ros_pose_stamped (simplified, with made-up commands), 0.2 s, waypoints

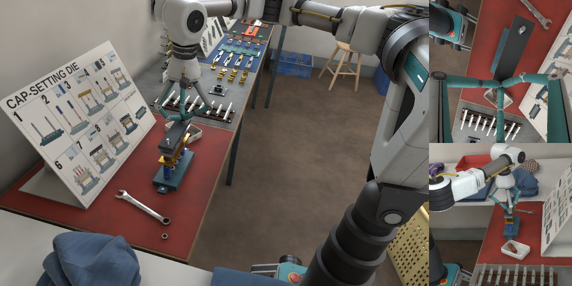R 536 -93 123, 0 0 -100, 98 -17 0, 7, tips 0 -8 165, 9 5 167, -10 5 167. Base. Camera 313 575 597, 15 -79 -60, -96 -25 9
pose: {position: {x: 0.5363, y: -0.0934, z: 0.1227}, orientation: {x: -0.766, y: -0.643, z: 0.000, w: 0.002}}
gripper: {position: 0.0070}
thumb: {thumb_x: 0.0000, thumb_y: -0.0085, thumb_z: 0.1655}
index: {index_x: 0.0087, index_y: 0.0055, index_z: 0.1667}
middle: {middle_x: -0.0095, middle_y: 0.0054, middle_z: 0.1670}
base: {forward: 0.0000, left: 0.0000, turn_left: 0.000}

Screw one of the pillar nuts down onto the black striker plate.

pose: {position: {x: 0.5359, y: -0.0931, z: 0.1214}, orientation: {x: -0.934, y: -0.359, z: 0.000, w: 0.002}}
gripper: {position: 0.0000}
thumb: {thumb_x: 0.0000, thumb_y: -0.0045, thumb_z: 0.1635}
index: {index_x: 0.0017, index_y: 0.0005, index_z: 0.1627}
middle: {middle_x: -0.0015, middle_y: 0.0014, middle_z: 0.1630}
base: {forward: 0.0000, left: 0.0001, turn_left: 0.000}
